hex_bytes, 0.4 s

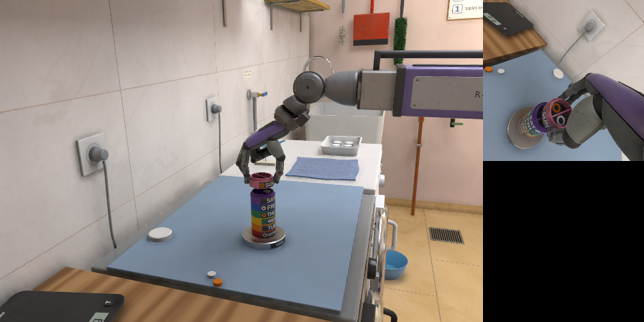R 32 292 850, 0 100 0, -99 0 16, 49, tips 16 13 122, 24 77 123, 6 77 123, -8 29 64, -17 31 56. Base. Camera 1307, -1 28 96, 100 4 0

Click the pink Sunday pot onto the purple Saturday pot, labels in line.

8767D28018087FD7A5A1A800800800800800800800800800800800800800800800800800800
